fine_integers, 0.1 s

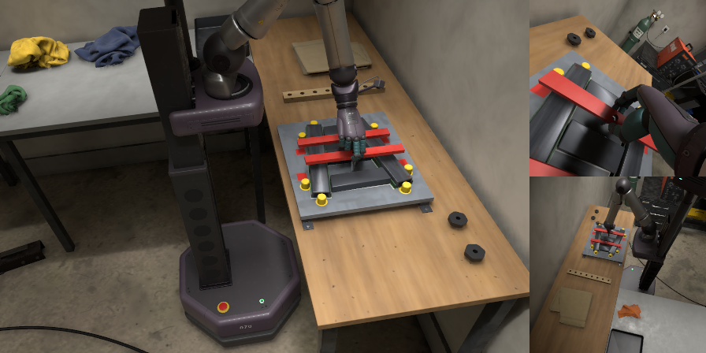R 406 -145 953, 2 0 -100, -1 -100 0, 24, tips 15 28 124, 23 67 125, 6 67 124, -10 43 56, -22 42 51. Base. Camera 48 -1070 1804, 6 71 -70, 99 -14 -6
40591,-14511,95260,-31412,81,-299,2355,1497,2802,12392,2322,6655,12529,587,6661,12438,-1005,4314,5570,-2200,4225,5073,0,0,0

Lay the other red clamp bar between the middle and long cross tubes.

40605,-14540,94913,-31412,89,-314,890,2013,6808,10460,2057,4391,11694,520,4705,11526,-1017,4339,5558,-2131,4143,5139,7,7,0
